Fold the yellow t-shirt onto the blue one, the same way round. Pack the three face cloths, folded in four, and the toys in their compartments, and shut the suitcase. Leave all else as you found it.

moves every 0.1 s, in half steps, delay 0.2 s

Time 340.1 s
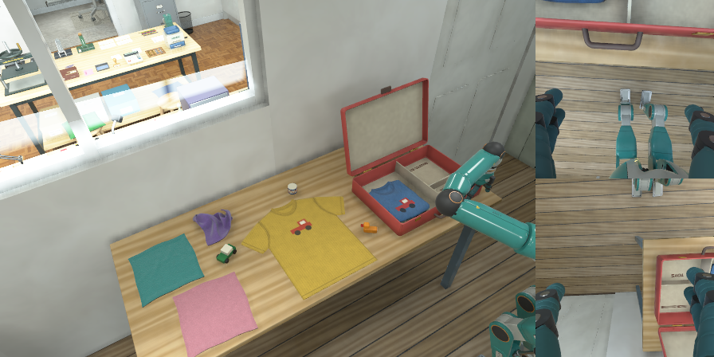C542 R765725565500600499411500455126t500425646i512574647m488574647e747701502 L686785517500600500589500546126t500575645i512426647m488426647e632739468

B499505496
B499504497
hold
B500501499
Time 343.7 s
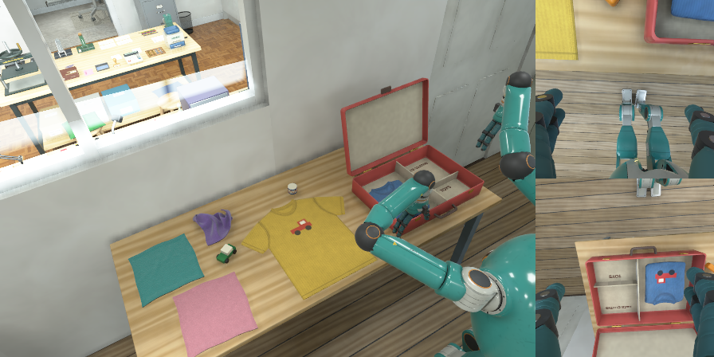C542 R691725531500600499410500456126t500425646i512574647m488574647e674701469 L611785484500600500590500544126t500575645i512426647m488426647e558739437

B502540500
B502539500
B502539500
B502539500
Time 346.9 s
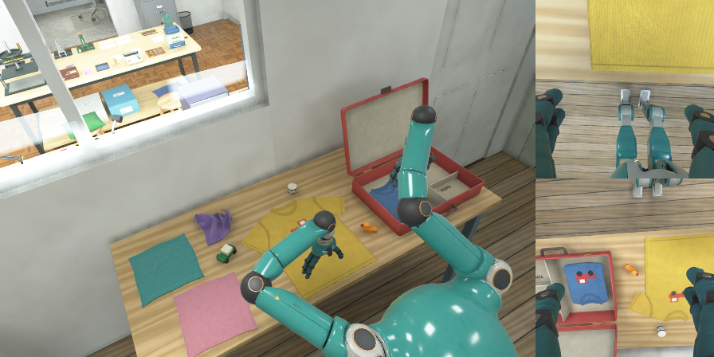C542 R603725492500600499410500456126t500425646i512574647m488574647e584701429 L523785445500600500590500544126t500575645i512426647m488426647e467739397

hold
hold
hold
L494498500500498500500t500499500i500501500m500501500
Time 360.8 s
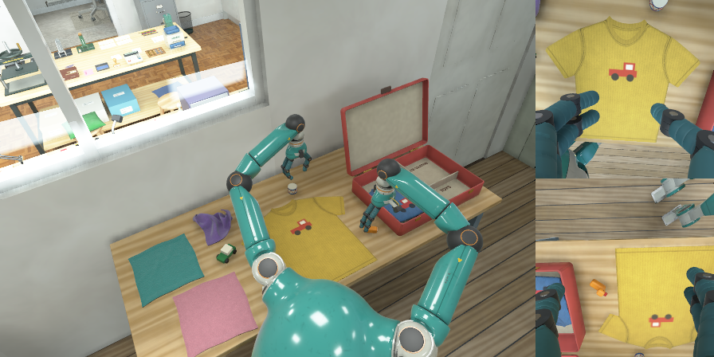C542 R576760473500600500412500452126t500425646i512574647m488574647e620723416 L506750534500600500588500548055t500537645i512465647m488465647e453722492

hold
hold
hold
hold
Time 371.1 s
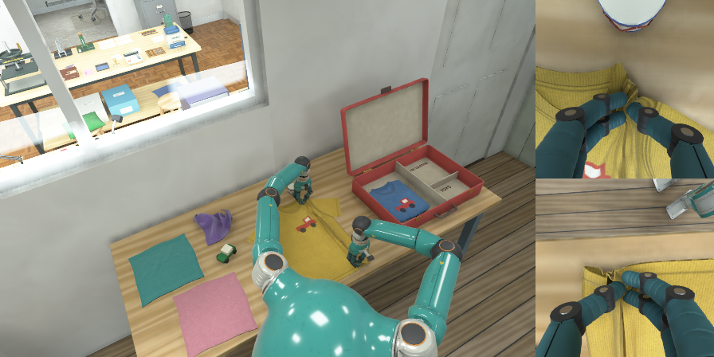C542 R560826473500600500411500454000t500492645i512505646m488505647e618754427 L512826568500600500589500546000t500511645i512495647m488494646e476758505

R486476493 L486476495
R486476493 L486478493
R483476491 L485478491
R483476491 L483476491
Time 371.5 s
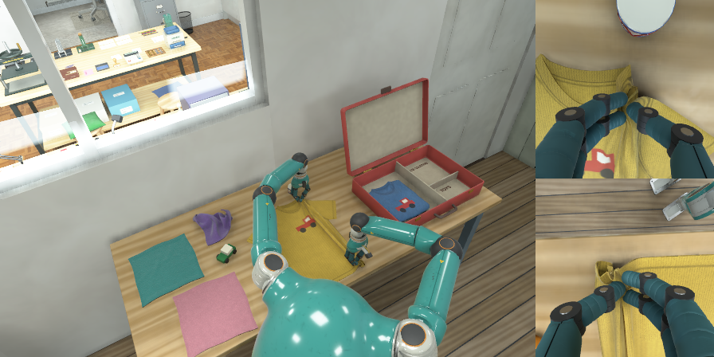C542 R558820472500600500412500453000t500492645i512505646m488505647e617751427 L509821567499600499589501546000t500510645i512495647m488495646e472754504

R481478491 L481476491
R481478489 L481478491
R481480489 L481480491
R488488495 L488488495
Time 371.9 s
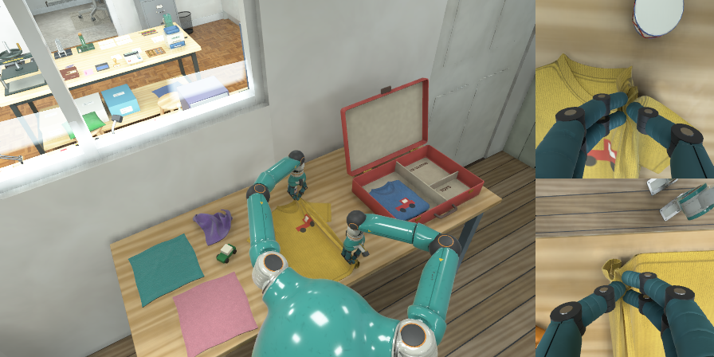C542 R554815470500600500412500453000t500492645i512505646m488505647e616747428 L506815565499600499589501546000t500510645i512495647m488495646e466750504

R496498498
hold
hold
hold
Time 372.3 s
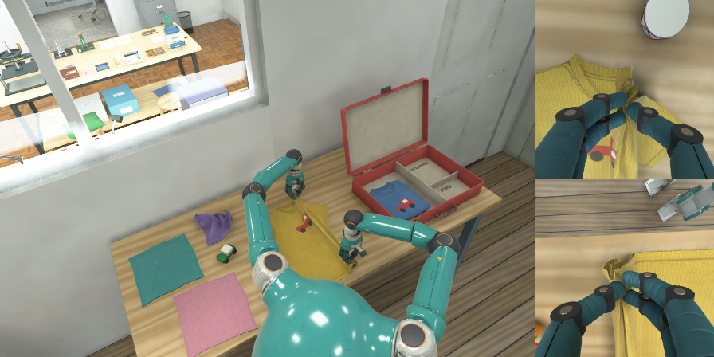C542 R552813469500600500412500453000t500492645i512505646m488505647e614746428 L504813564499600499589501546000t500510645i512495647m488495646e463749503

hold
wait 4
R488484493 L488486493
R473470486 L475470488
R467464484 L469462484
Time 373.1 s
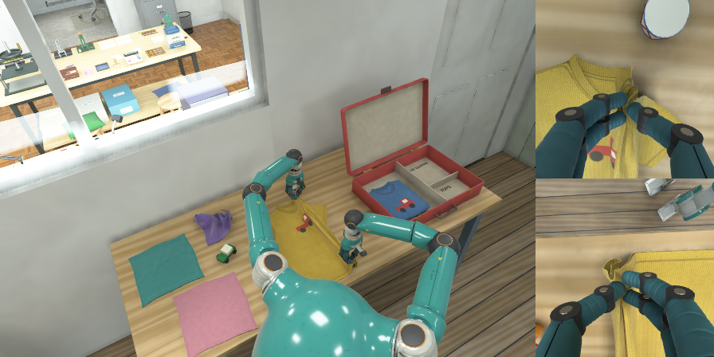C542 R552813469500600500412500453000t500492645i512505646m488505647e614746428 L504813564499600499589501546000t500510645i512495647m488495646e463749503

R469466484 L469466484500498500500
R469466484 L469466486
R469468484 L471466484
R469466484500502500500 L471466484
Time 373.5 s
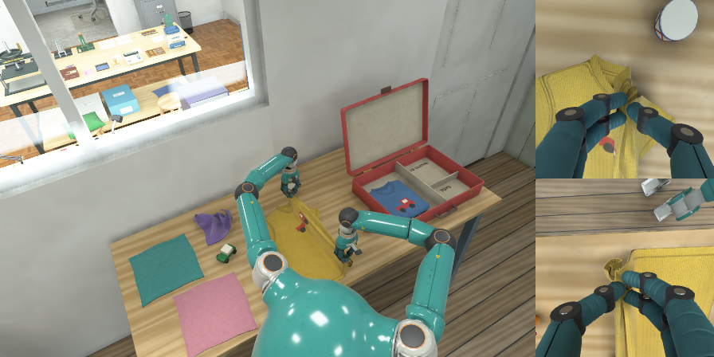C542 R546806465500600500412500453000t500492645i512505646m488505647e611742429 L497806561499600500589501547000t500510645i512495647m488495646e455745501

R471466486 L469466484500500500500
R471464486 L471466486
R469464484 L471464484
R469466484 L471466484
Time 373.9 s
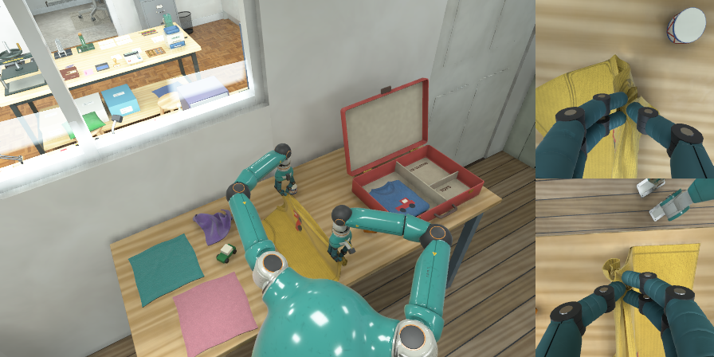C542 R539798462500600500411500454000t500492645i512505646m488505647e607737430 L491798557499600500588501547000t500510645i512495647m488495646e447741497

R469466484 L469466484
R469466484 L469466486500500498500
R469466486 L471466486
R471466486 L471466484500500500500
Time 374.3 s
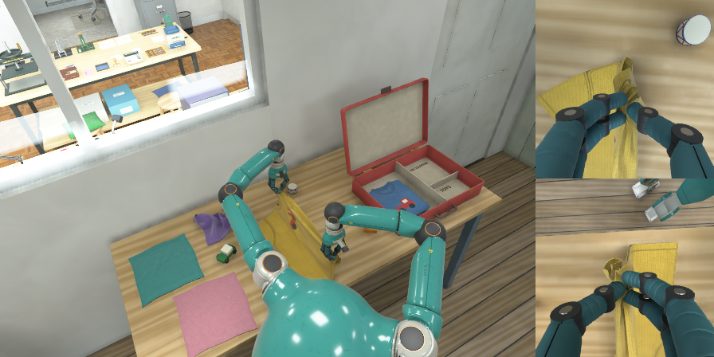C542 R532791458500600500411500454000t500492645i512505646m488505647e602732431 L484791554499600500588501547000t500510645i512495647m488495646e441738494

R473468486 L473468486
R483480491 L483480491
R494494496
hold
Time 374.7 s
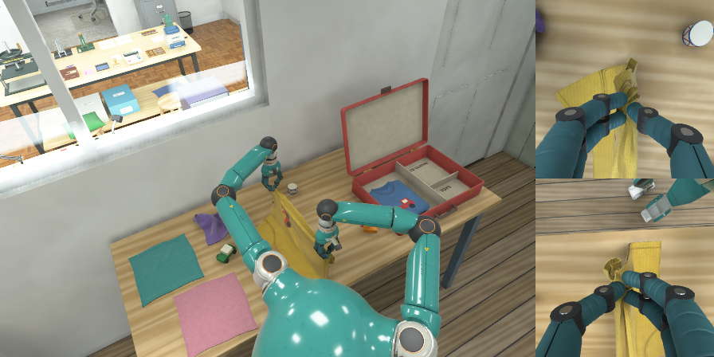C542 R526783455500600500411500454000t500492645i512505646m488505647e596727431 L478783550500600500588500547000t500510645i512495647m488495646e435736490

hold
hold
hold
hold
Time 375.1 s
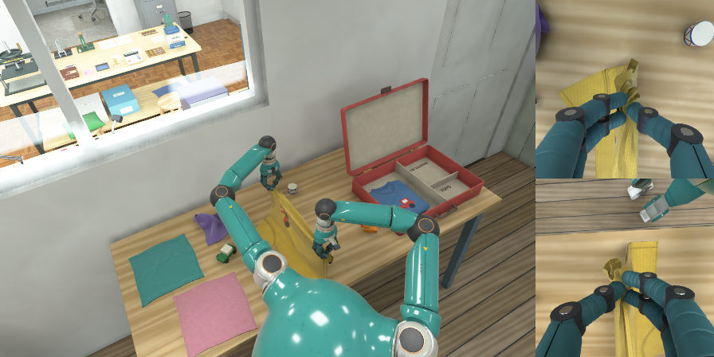C542 R525782455500600500411500454000t500492645i512505646m488505647e596727431 L477782550500600500588500547000t500510645i512495647m488495646e435736490

hold
hold
hold
hold
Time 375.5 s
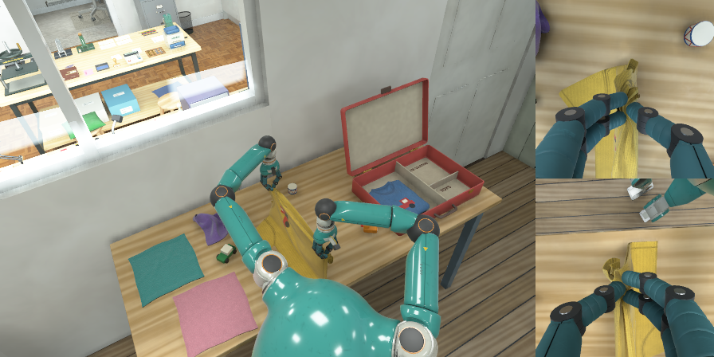C542 R525782455500600500411500454000t500492645i512505646m488505647e596727431 L477782550500600500588500547000t500510645i512495647m488495646e435736490

hold
hold
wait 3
R510510505 L510510505
R521520511 L521520511
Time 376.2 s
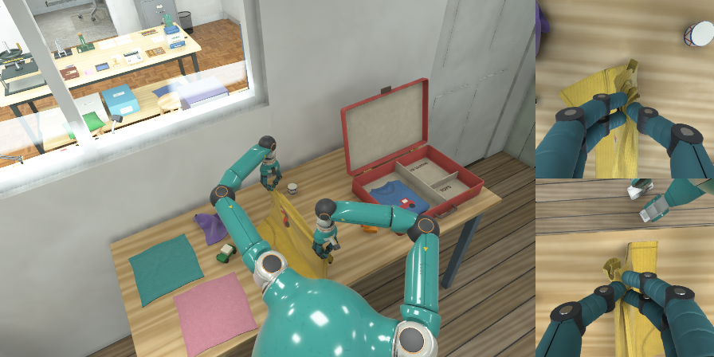C542 R525782455500600500411500454000t500492645i512505646m488505647e596727431 L477782550500600500588500547000t500510645i512495647m488495646e435736490

R527524512 L525524514
R527524512 L523522515
R525524512 L523522513
R523524513 L523524513
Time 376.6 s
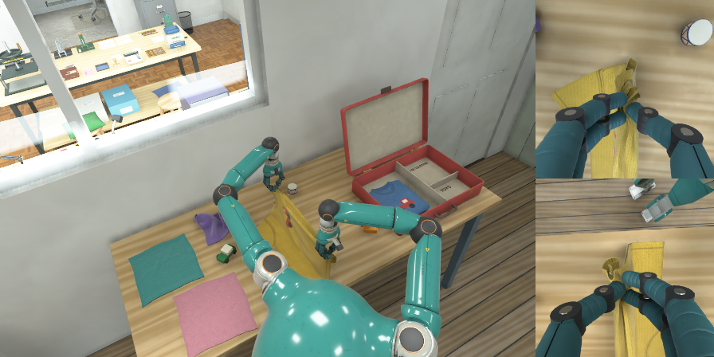C542 R529786457500600500411500454000t500492645i512505646m488505647e599729431 L481786552500600500588500547000t500510645i512495647m488495646e438737492

R525524510 L523526513
R525524512502500500500 L523524513
R523524513 L523524513e521502509
R523526511 L523524513
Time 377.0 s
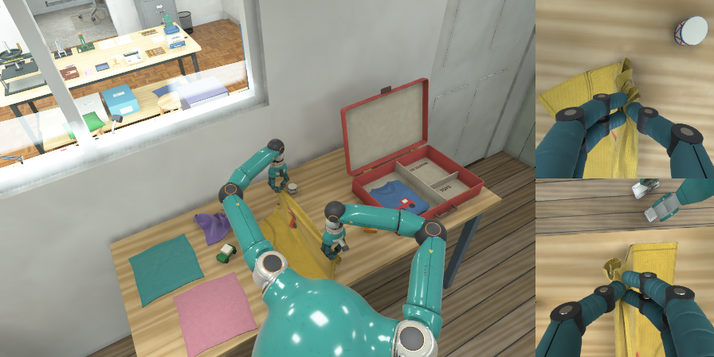C542 R534791459500600500411500454000t500492645i512505646m488505647e603733431 L486791555500600500588500547000t500510645i512495647m488495646e443739495

R525524510 L523524513
R525526510 L521526513
R523526513 L521526511
R521526511 L521526511
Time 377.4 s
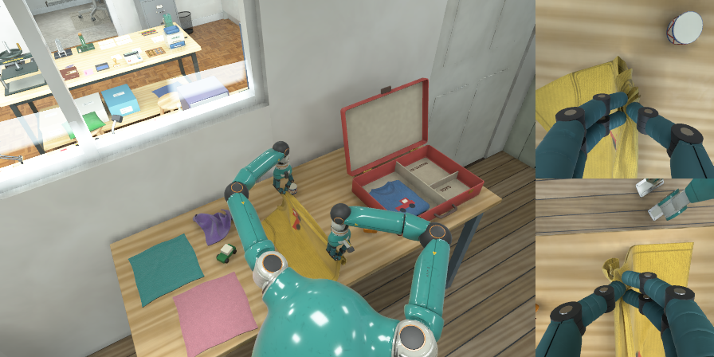C542 R539797462500600500411500454000t500492645i512505646m488505647e607736430 L491797558500600500588500547000t500510645i512495647m488495646e448740497

R521526511 L521528511
R523528511 L521528511
R521528511 L521528511
R521526511 L521526513
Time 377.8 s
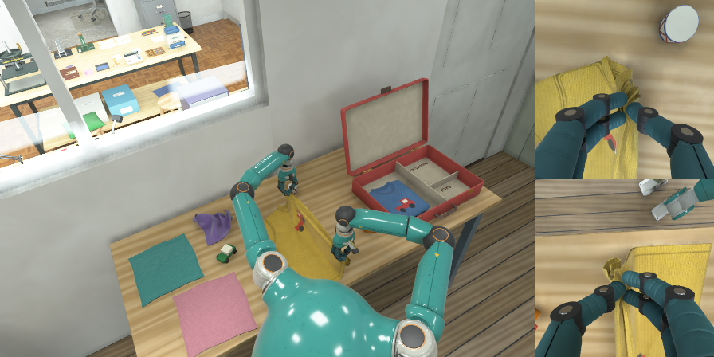C542 R544803465500600500411500454000t500492645i512505646m488505647e610740429 L496803560500600500588500547000t500510645i512495647m488495646e452743500

R521526511 L521526511
R523528511 L521526511502500500500
R523526511 L521528511
R523526511 L521526511
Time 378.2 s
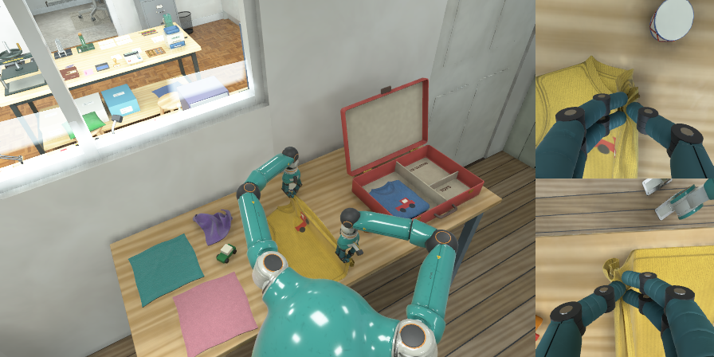C542 R548809467500600500411500454000t500492645i512505646m488505647e613744429 L500809562500600500588500547000t500510645i512495647m488495646e458746502

R523526513 L523524513
R523524513 L525524512
R525524512 L523524513
R525522512 L523524513
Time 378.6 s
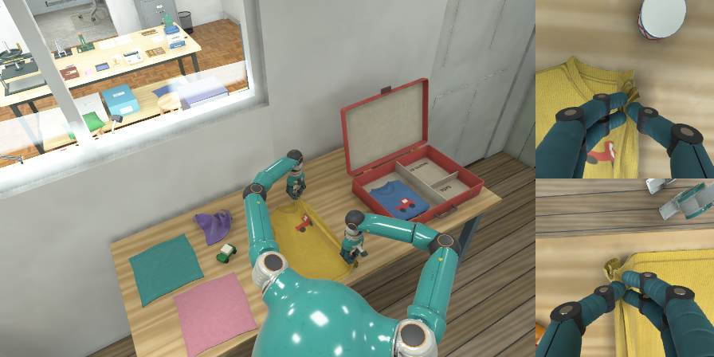C542 R554815470500600500411500454000t500492645i512505646m488505647e615747428 L505815565500600500588500547000t500510645i512495647m488495646e464750503

R525522512 L525522512
R525522512 L525522514
R527522512 L525522514
R527522512 L527522514
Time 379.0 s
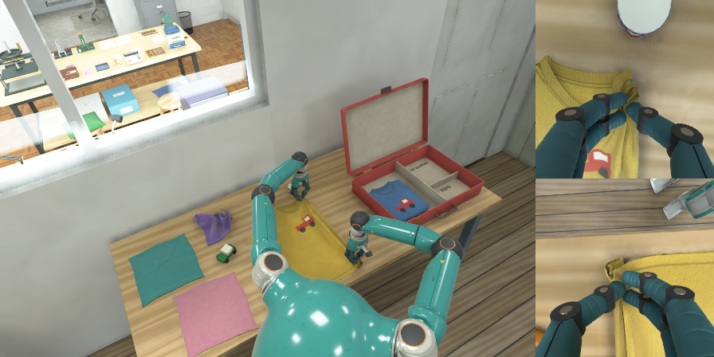C542 R559820473500600500411500454000t500492645i512505646m488505647e618751427 L511820568500600500588500547000t500510645i512495647m488495646e472754504

R527520512 L527520514
R525518512 L525518512
R517510509 L514510507
L504504504
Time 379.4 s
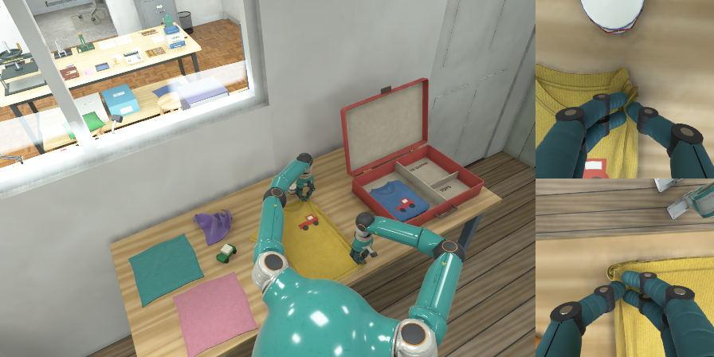C542 R565825476500600500411500454000t500492645i512505646m488505647e620754426 L517825571500600500588500547000t500510645i512495647m488495646e487760504

hold
hold
hold
Rt500529481 Lt500471482i500524487
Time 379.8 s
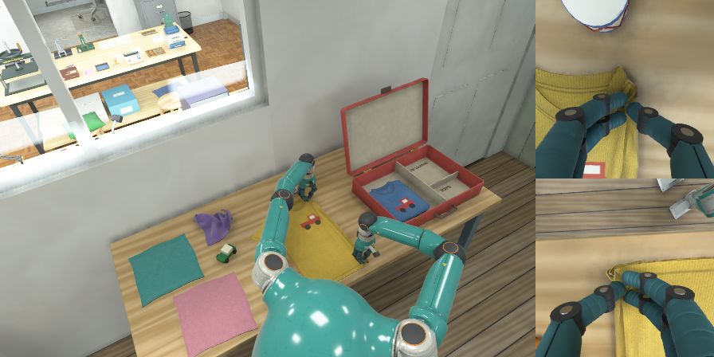C542 R567826477500600501411500454000t500492645i512505646m488505647e620754425 L518826572500600500588500547000t500510645i512495647m488495646e489761504

Rt500518489i500488493m500487492 L502498500t500482489i500513492m500511493
R502498500t500495497i500509499m500508498 L502496502t500503497i500492498m500491499
Rt500479500i500523500m500522500 L502498502t500519500i500478500m500477500
R502496502t500476501i500525501m500525500 L504498500t500522502i500475501m500476501
R502496502498498500500i500518501 L504498500498500500500t500517502i500481501
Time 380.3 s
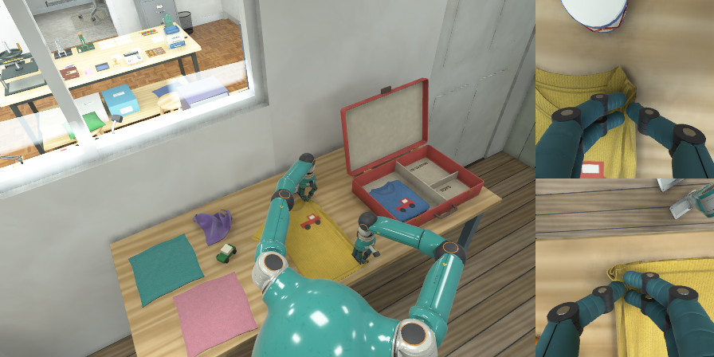C542 R567826477500600501411500454009t500486644i512513646m488512646e620754425 L519826572500600501588500547011t500515644i512488645m488487645e489761503

Rt500492500i500507500m500509500 L504498502i500492500m500493500
R502498500t500498500m500502500 L504498502t500502500m500498500
hold
R502496502 L502498500
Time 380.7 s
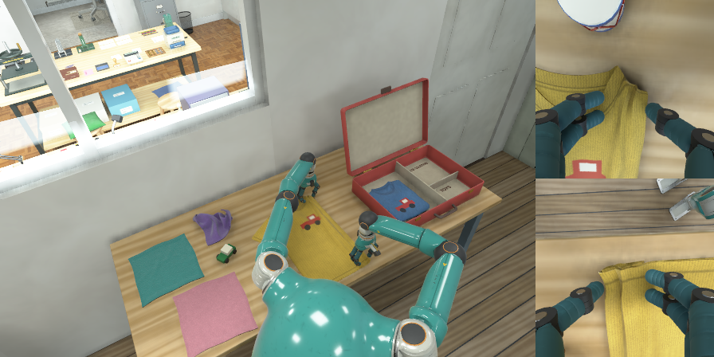C542 R567825477500600500412500453044t500469645i512530646m488530646e620754425 L520825572500600500588500547044t500531646i512470647m488470646e493762503

hold
Lt500499500
hold
hold
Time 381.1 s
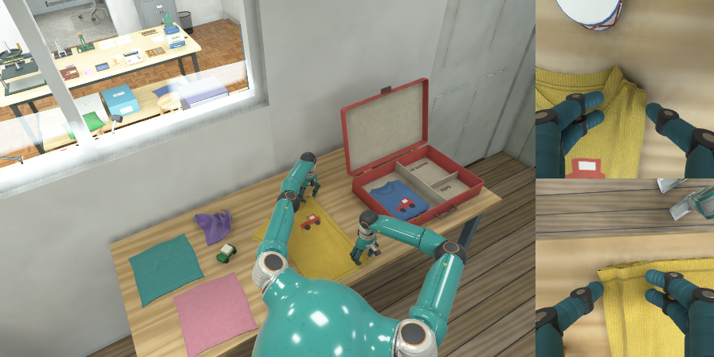C542 R568825477500600500412500453044t500469645i512530646m488530646e620754425 L520825572500600500588500547044t500531646i512470647m488470646e495762502

hold
hold
R494468496 L492466499
R486438493 L486434493500502502500
R477430487502502498500 L477428489502502500500
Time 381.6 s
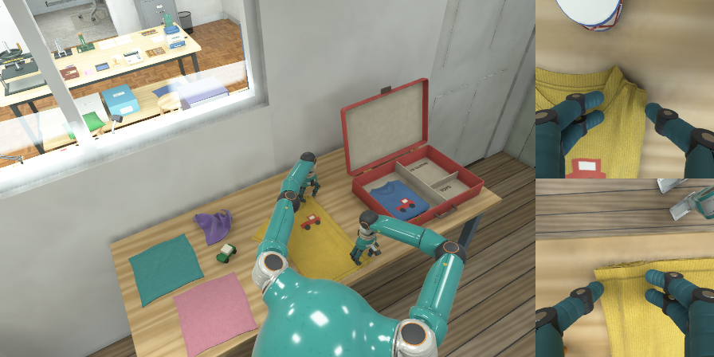C542 R568824477500600499412499453044t500469645i512530646m488530646e620754425 L520824572500600499588500547044t500531646i512470647m488470646e495762502

R473444484 L473444484
R467450484 L465450482
R459454481e482466505 L461454480
R450458475e476464508 L452458475
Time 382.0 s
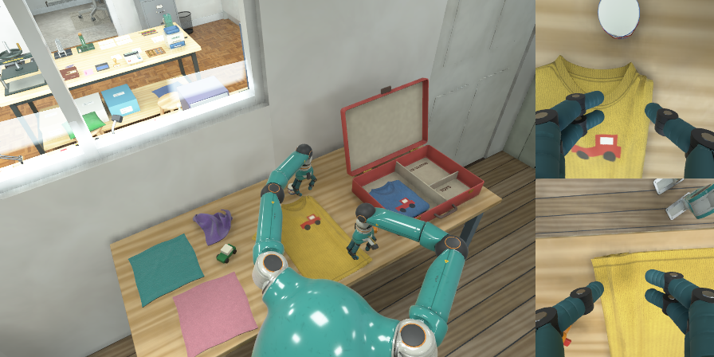C542 R562809474501600500411501454044t500469645i512530646m488530646e618745425 L513808569500600501589500546044t500531646i512470647m488470646e476749504

R444462472e471472512 L444460472
R436466468e484490507 L438464468e423468481
R430472464e463476514 L434470464
R423476463e451470517 L425476463
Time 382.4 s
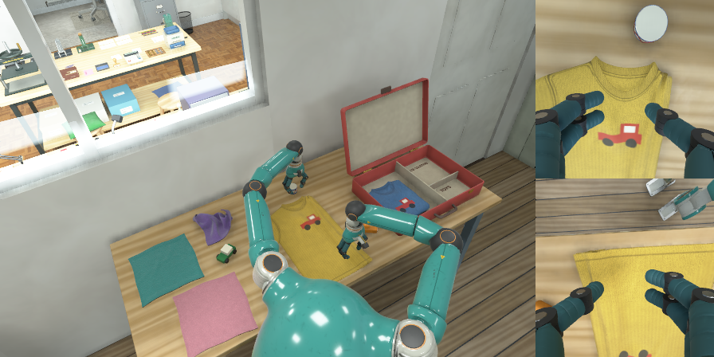C542 R549800467501600500411501454044t500469645i512530646m488530646e613739428 L501800563500600501589500546044t500531646i512470647m488470646e459742501

R423484461e453480517 L423484463
R452494475 L452494475
R484498493 L485500491
hold
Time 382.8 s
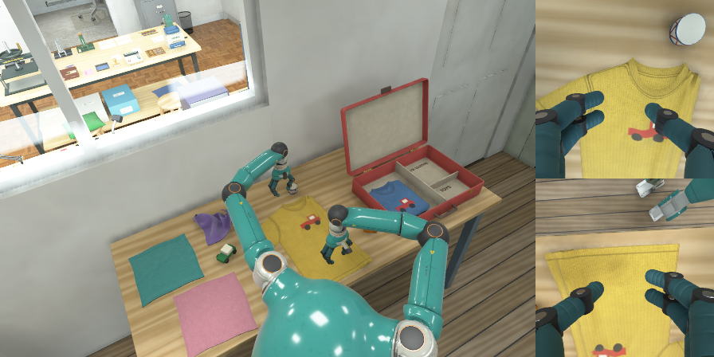C542 R535796460501600500411501454044t500469645i512530646m488530646e605734430 L487796556500600501589500546044t500531646i512470647m488470646e445739496

L502500502
R500504500 L498504500
R496528498500500502500 L494526498
R492552495 L490552497
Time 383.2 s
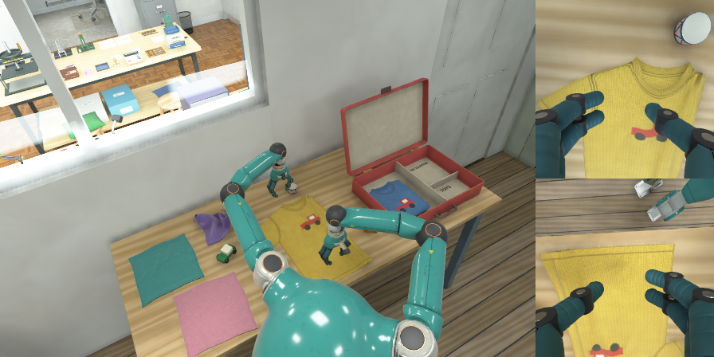C542 R535796460501600500411501454044t500469645i512530646m488530646e603734431 L487796555500600500589500546044t500531646i512470647m488470646e443739495

R488562495 L488564495
R488564495 L488564493
R488562495500498502500 L488562493
R490562495 L488564493498498500500
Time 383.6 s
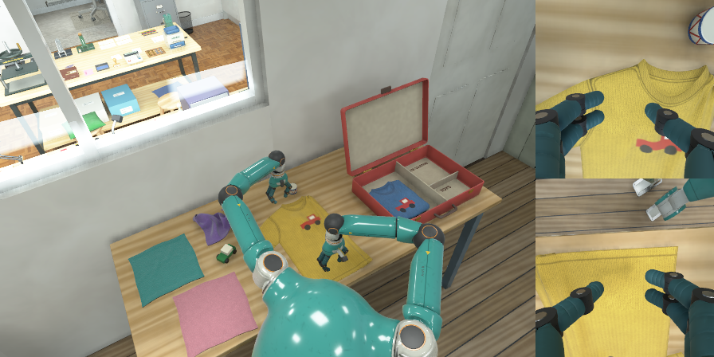C542 R533807459500600500411500454044t500469645i512530646m488530646e603739433 L485807554500600500589500546044t500531646i512470647m488470646e441741495

R490564495 L488564495
R490558495 L488558495500500500500
R494534496 L492536497
R498510500
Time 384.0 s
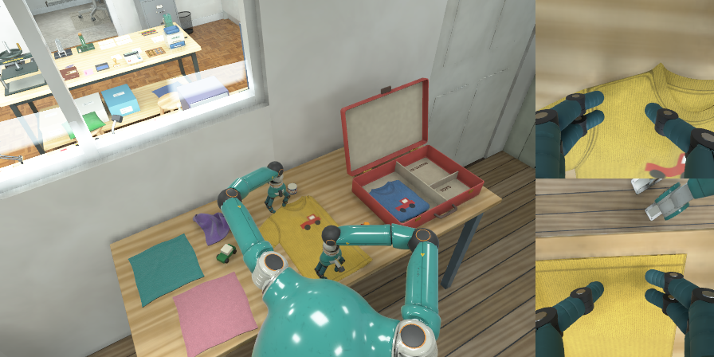C542 R530821458499600500412499453044t500469645i512530646m488530646e601747435 L482821553500600499588501547044t500531646i512470647m488470646e440745495

R500500500
R500500500
R500502500 L500502500
R500510500 L500510500
R500516500 L502518498
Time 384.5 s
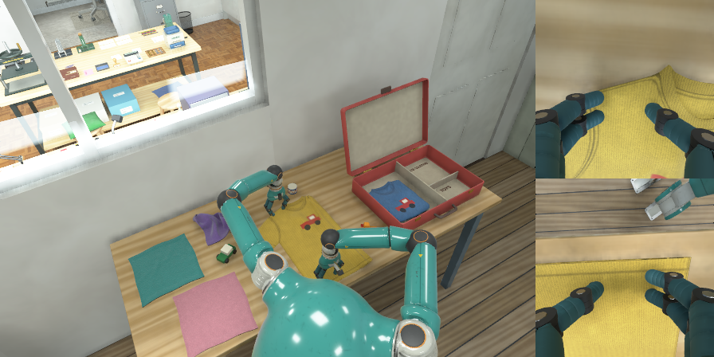C542 R530824457499600500412499453044t500469645i512530646m488530646e600750435 L481824553500600500588500547044t500531646i512470647m488470646e439747495

R500520500500500498500 L502520498
R500520500 L500520500500500498500
R500514500 L500516500
R500510500 L498512500t500501500
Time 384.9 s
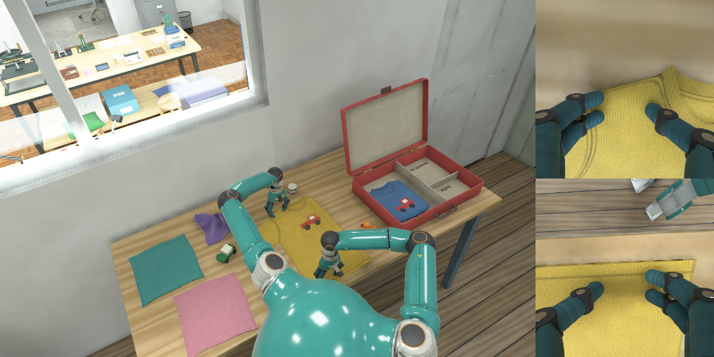C542 R530827457500600500412500453044t500469645i512530646m488530646e600752436 L482827552500600500588501547044t500531646i512470647m488470646e439748495

L498510500
Rm500501501 L500508500
Rt500501500i500501501 L500506500m500500501
hold
hold
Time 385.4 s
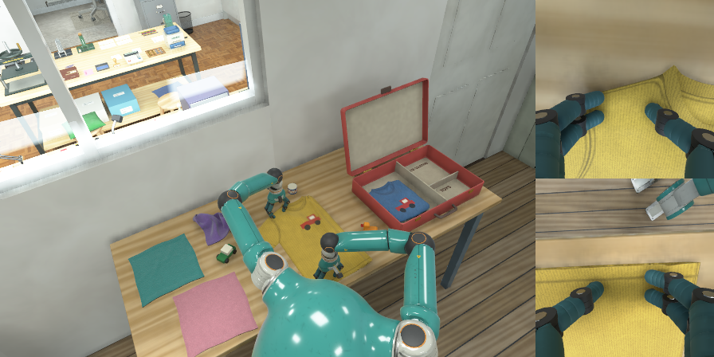C542 R529829457499600500412500453043t500469645i512529646m488529646e599753436 L482828553500600500588500547043t500531645i512470646m488470646e439748495

Ri500501501
Rm500502501
hold
Ri500502501 Lt500501501i500500501
hold
Rt500504501i500497501m500497501 Lt500497500i500504500m500504500
Rt500505500i500496500m500496500 Lt500495500i500506500m500505500
Rt500505500i500495500m500495500 L498506500t500495500
R502506502t500506500i500495500m500495500 Lt500495500i500506500m500505500
Rt500505500i500495500m500495500 Lt500495500i500506500m500504500
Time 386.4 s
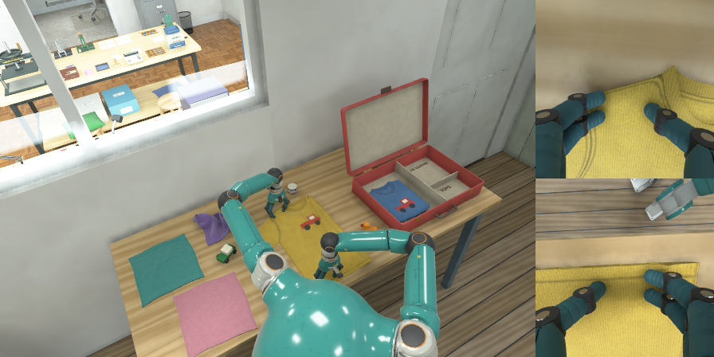C542 R529829457499600500412499453039t500472646i512528647m488528647e599753436 L482828553500600500588500547039t500529646i512473647m488472646e439748495

Rt500505500i500496500m500495500 L500506500t500495500i500506500m500504500
Rt500506500i500496500m500495500 Lt500495500i500506500m500504500
Ri500496500m500496500 Lt500495500i500506500m500504501
Rt500506500i500496501m500496501 Lt500495500i500506500m500504501
